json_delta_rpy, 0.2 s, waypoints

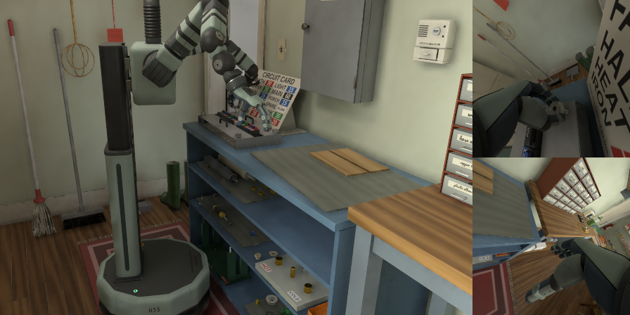R 343 -538 247, 0 0 -100, 77 -64 0, 81, tips 13 -10 103, 18 89 104, 3 90 105, -11 90 102. L 464 439 88, 0 0 -100, 78 -63 0, 20, tips 13 -22 104, 20 -55 105, 6 -56 105, -8 -36 46. Base. Camera 75 -1700 566, 17 93 -33, 98 -18 1

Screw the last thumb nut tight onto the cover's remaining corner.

{"right": {"position": {"x": -0.3, "y": -0.3, "z": -0.1}}, "left": {"position": {"x": -0.3, "y": 0.2, "z": -4.7}, "rotation": {"roll": 0.0, "pitch": -0.2, "yaw": -0.4}, "grip": 0.07, "thumb": {"thumb_x": 2.2, "thumb_y": -18.3, "thumb_z": -5.7}, "index": {"index_x": -1.2, "index_y": 9.4, "index_z": -2.9}, "middle": {"middle_x": -0.9, "middle_y": 8.5, "middle_z": -3.9}, "ring": {"ring_x": 0.0, "ring_y": 0.9, "ring_z": 0.7}}, "base": {"forward": 0.0, "left": -0.1, "turn_left": 0.0}}
